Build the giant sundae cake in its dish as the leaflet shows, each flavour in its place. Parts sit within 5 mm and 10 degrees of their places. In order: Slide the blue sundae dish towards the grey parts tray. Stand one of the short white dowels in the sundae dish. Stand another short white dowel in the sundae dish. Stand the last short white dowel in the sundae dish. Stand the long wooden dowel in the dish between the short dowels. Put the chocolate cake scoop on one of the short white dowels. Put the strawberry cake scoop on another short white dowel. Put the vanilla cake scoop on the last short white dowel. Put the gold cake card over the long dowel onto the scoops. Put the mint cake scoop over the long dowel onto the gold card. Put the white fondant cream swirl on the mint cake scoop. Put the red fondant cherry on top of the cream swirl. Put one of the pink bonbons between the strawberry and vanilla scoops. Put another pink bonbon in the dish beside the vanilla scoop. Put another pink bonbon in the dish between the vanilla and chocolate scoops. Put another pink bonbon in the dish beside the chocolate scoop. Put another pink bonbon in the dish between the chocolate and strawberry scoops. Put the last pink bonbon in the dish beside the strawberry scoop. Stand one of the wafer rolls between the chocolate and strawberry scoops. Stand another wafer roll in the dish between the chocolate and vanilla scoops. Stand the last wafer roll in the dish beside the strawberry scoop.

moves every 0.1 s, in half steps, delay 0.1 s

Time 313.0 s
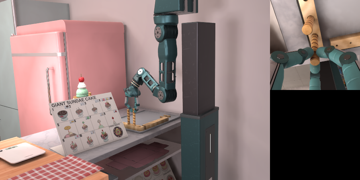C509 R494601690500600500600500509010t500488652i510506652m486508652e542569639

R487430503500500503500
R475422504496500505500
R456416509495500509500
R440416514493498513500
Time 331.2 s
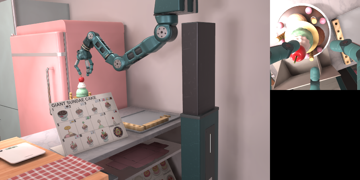C509 R420541712501599512599500490060t500462652i533519652m467519653e480526677

R597532546499518498500
R598534541499516498500
R598534538499514498500
R598532535499512498500
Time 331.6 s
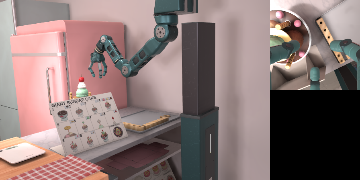C509 R440547721503599511597500477060t500462652i533519652m467519653e492537681

R597532531499510498500
R595530525499510498500
R589528520499508498500
R574522514499508498500
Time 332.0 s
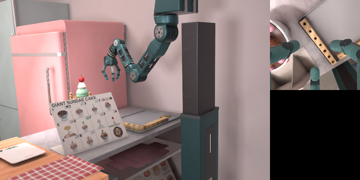C509 R461554728503599510595500469060t500462652i533519652m467519653e505546683

R559516510
R539510508502504499500
R525508506502504499500
R512504503
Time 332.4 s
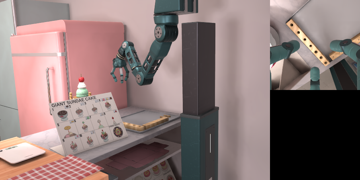C509 R474558730504599510594500465060t500462652i533519652m467519653e513550682

hold
hold
hold
hold
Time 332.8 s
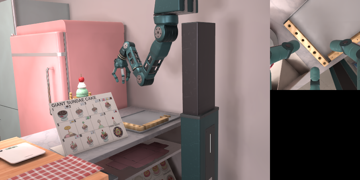C509 R476558731505599510593499464060t500462652i533519652m467519653e514551682

hold
hold
hold
hold
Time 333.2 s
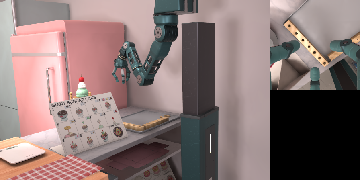C509 R476558731505599510593499464060t500462652i533519652m467519653e514551682

hold
hold
hold
hold
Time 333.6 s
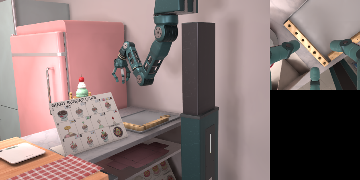C509 R476558731505599510593499464060t500462652i533519652m467519653e514551682

done
